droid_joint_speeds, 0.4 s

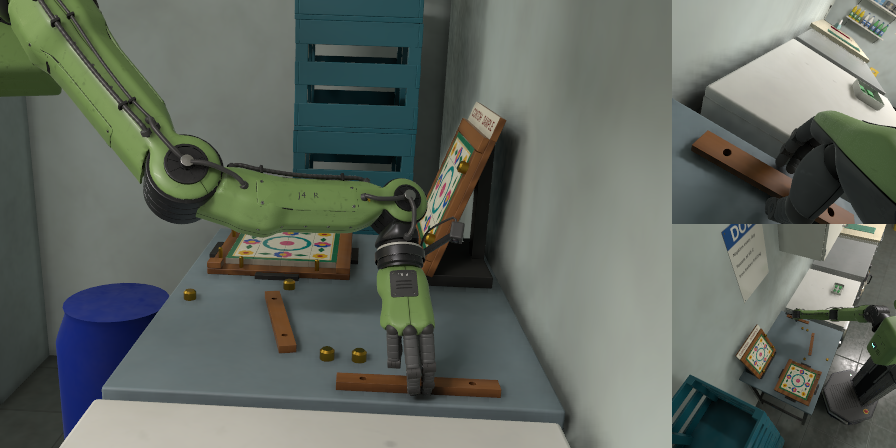R joints 19 39 61 -94 111, 407 -596 859, 7 -6 -100, -60 -80 1, 36, tips 15 21 124, 23 72 125, 7 72 125, -10 40 66. Torso joints 791. Base. Camera -142 -1175 1283, 56 78 -27, 82 -57 3

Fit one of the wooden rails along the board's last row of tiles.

[0.00, 0.00, -0.03, 0.03, 0.01, 0.66, 0.000, 0.008, 0.000, 0.000, -0.009, 0.000, 0.000, -0.006, 0.000, 0.000, 0.000, 0.000, 0.000, 0.000, 0.000, 0.000]
